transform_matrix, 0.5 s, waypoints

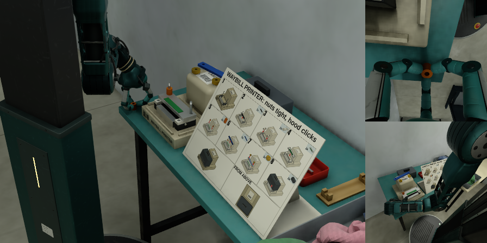R 341 106 10, 0 -1 -100, -66 75 0, 18, tips 0 -16 137, 16 9 137, -15 9 137. Base. Camera -841 -956 994, 68 49 -55, 59 -81 0
matrix: -0.754 -0.657 -0.002 0.341 -0.657 0.754 -0.006 0.106 0.005 -0.003 -1.000 0.010; gripper: 0.018; thumb: 0.000 -0.016 0.137; index: 0.016 0.009 0.137; middle: -0.015 0.009 0.137
base: 0.000 0.000 0.000

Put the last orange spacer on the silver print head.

matrix: -0.754 -0.657 -0.001 0.341 -0.657 0.754 -0.005 0.106 0.004 -0.003 -1.000 0.008; gripper: 0.000; thumb: 0.000 -0.012 0.132; index: 0.008 0.005 0.131; middle: -0.006 0.003 0.131
